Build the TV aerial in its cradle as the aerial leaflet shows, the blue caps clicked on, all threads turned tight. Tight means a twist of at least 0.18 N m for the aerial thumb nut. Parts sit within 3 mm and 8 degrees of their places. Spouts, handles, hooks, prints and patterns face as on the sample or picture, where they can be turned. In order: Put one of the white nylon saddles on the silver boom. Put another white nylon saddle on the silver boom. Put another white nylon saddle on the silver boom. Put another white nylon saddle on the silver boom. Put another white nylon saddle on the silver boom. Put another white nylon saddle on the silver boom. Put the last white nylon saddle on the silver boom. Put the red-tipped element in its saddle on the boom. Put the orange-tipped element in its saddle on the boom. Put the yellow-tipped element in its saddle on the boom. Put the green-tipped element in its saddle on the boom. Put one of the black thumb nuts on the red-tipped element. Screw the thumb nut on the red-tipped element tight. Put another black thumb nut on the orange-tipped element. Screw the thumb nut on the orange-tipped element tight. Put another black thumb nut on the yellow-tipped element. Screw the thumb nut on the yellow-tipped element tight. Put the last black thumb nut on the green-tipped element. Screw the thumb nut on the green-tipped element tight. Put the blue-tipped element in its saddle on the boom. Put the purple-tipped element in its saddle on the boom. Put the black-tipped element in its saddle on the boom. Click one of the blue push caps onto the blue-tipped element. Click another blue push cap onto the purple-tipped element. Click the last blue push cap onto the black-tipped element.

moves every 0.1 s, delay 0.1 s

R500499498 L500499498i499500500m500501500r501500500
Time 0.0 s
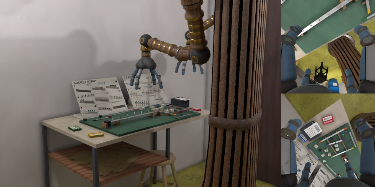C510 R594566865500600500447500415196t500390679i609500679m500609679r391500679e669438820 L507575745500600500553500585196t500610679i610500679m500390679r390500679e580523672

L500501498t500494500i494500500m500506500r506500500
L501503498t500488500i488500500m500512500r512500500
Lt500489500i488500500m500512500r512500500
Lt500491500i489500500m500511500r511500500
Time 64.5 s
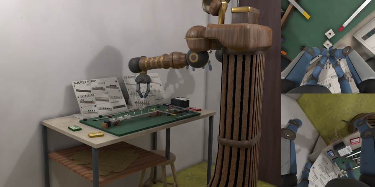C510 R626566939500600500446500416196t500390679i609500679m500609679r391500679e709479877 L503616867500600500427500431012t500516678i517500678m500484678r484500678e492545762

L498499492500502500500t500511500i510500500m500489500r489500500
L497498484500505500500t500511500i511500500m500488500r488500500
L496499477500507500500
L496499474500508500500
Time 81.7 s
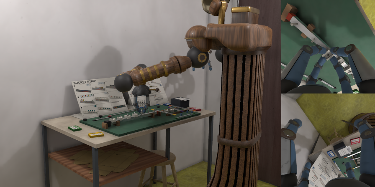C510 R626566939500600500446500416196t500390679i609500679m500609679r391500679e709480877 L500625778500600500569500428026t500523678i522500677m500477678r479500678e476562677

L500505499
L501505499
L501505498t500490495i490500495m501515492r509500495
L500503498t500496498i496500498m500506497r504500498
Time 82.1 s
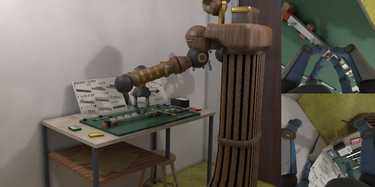C510 R626566939500600500446500416196t500390679i609500679m500609679r391500679e709480877 L500627779500600500569500428026t500523678i522500677m500477678r479500678e477564677

Lt500501500i501500500m500499500r499500500
L500500499t500501500i501500500m500499500r499500500
Lt500502500i501500500m500499500r498500500
Lt500502500i502500500m500498500r498500500
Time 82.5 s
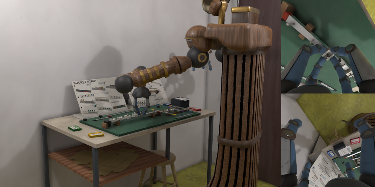C510 R626566939500600500446500416196t500390679i609500679m500609679r391500679e709480877 L500628778500600500569500428030t500525679i523500678m500475679r477500678e477564677

Lt500504500i505500500m500496500r495500500
Lt500505500i506500500m500494500r493500500
Li506500501r494500501
Lt500503500r496500501
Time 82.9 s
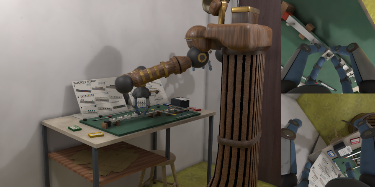C510 R626566939500600500446500416196t500390679i609500679m500609679r391500679e709480877 L500628779500600500569500428040t500530678i528500678m500471678r472500678e477564677

Lr498500501
Lr498500500
hold
hold
hold
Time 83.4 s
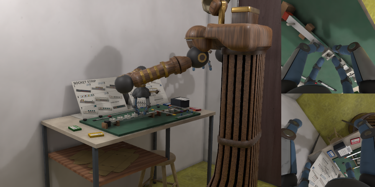C510 R626566939500600500446500416196t500390679i609500679m500609679r391500679e709480877 L500628779500600500569500428044t500532678i531500679m500469679r469500678e477564677

L500497498
L500489498
L501480500t500503500i504500500m500496500r497500500
L505470506500503500500t500509500i510500500m500491500r491500500e492482513
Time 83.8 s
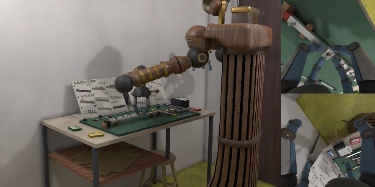C510 R626566939500600500446500416196t500390679i609500679m500609679r391500679e709480877 L500626778500600500569500428044t500532678i531500679m500469679r468500678e477564677

L509465514500507500500t500514500i515500500m500486500r486500500
L516471528500510500500t500517500i517500500m500483500r483500500
L522482539500511500500t500517500i518500500m500482500r482500500
L525491544500512500500t500517500i518500500m500481500r482500500e497491554
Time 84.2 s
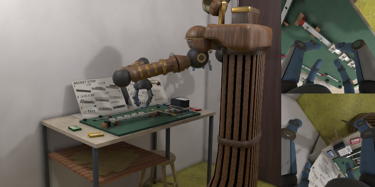C510 R626566939500600500446500416196t500390679i609500679m500609679r391500679e709480877 L503614783500600500564500423065t500543679i542500678m500458678r458500678e473556687

L525496544500512500500t500517500i519500500m500481500r481500500e501492555
L525498543501512500500t500513500i514500500m500486500r486500500e505496553
L525500543501512500500e508497552
L525503544501512500500e511498552
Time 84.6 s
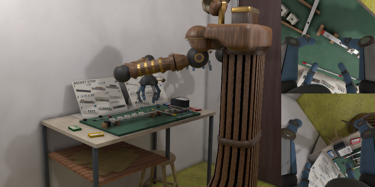C510 R626566940500600500446500416196t500390679i609500679m500609679r391500679e709480877 L514611806500600499547499412114t500567679i566500679m500434679r434500679e473553711

L525505543501512500500e513499549
L522507538501511500500e514500543
L519508532501509500500e513502534
L514508523501507500500e511503525
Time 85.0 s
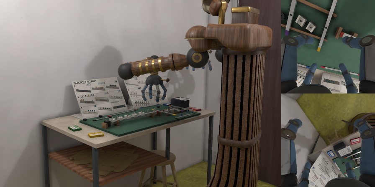C510 R626566940500600500446500416196t500390679i609500679m500609679r391500679e709480877 L525613825500600499530499405120t500570679i569500679m500431679r431500678e478552733

L509507514501505500500e508504516
L504504506e504502508
hold
hold
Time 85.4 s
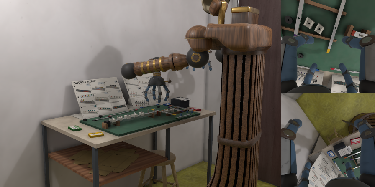C510 R626566939500600500446500416196t500390679i609500679m500609679r391500679e709479877 L529616833500600499522499403120t500570679i569500679m500431679r431500678e481552741

hold
L500508498
L500517498
L500524498
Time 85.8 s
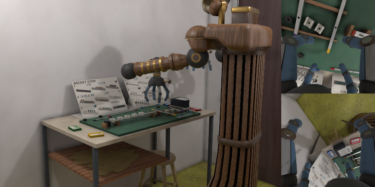C510 R626566939500600500446500416196t500390679i609500679m500609679r391500679e709480877 L529617833500600500523500403120t500570679i569500679m500431679r431500678e481553740

L500526499501500500500
L500524499e503511499
L500520498
L501514498
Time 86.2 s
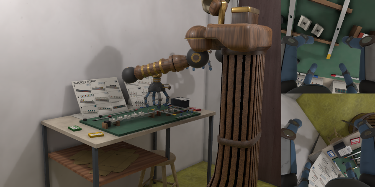C510 R626566939500600500446500416196t500390679i609500679m500609679r391500679e709480877 L529629833500600500523500403120t500570679i569500679m500431679r431500678e483559739

L501510498
L500506499
L501504498
L502502496
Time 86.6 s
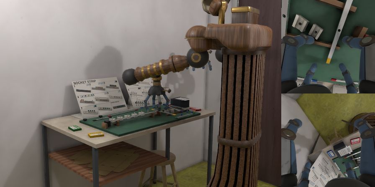C510 R626566939500600500446500416196t500390679i609500679m500609679r391500679e709480877 L529634833500600500523500403120t500570679i569500679m500431679r431500678e483562739

L503503495
L504503494i502501501
L505503493
L506502491i504504501
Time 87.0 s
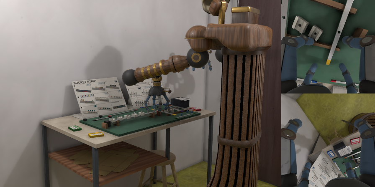C510 R626566939500600500446500416196t500390679i609500679m500609679r391500679e709480877 L530634832501600501523501403120t500570679i567497678m500431679r431500678e483563737

L506502490
L505500492i502502500
L504499493i499500500
L504499494i499500500
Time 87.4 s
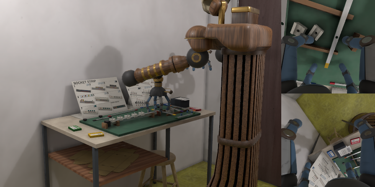C510 R626566939500600500446500416196t500390679i609500679m500609679r391500679e709480877 L532635829500600500523500403120t500570679i571500679m500431679r431500678e483564736

L502498496
L501492498e499493504
L501484499t500497500i497500500m500503500r503500500
L503474499t500492500i492500500m500508500r508500500
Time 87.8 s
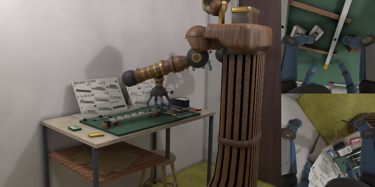C510 R626566939500600500446500416196t500390679i609500679m500609679r391500679e709480877 L533634828500600500523500403120t500570679i570500679m500431679r431500678e482563736

L508467498t500488500i488500500m500512500r512500500
L520469497t500488500i488500500m500512500r512500500
L531476495t500488500i488500500m500512500r512500500e505490517
L533484494t500488500i488500500m500512500r511500500e506493517
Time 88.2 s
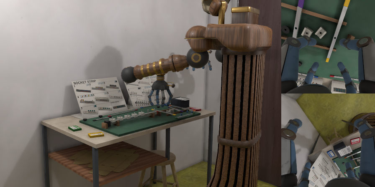C510 R626566939500600500446500416196t500390679i609500679m500609679r391500679e709480877 L537622827500600500523500403098t500558679i559500679m500441679r441500679e482558739

L529489494t500488500i488500500m500512500r511500500e507496516
L522493495t500488500i488500500m500512500r511500500
L514495497t500488500i488500500m500512500r511500500
L507498498t500488500i487500500m500512500r511500500
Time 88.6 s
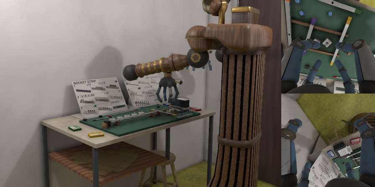C510 R627566940500600500446500416196t500390679i609500679m500609679r391500679e709480877 L550616826499600500523500403068t500543679i545500679m500455679r455500679e484555745

Lt500493500i488500500m500512500r512500500
Lt500495500i494500500m500505500r506500500
Lt500497500i495500500m500505500r505500500
L501501498t500497499i495500498m500505498r504500498
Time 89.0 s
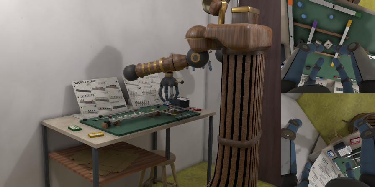C510 R626566939500600500446500416196t500390679i609500679m500609679r391500679e709480877 L551616826500600500523500403045t500532679i533500679m500468679r466500679e485556746

L501509498t500499500i498500500m500502500r502500500
L500519499500499500500t500497499i495500498m500505498r504500498
L500527499500498500500t500493497i489500495m500510496r510500496
L500530498t500499500i499500500m500501500r500499500e503514497
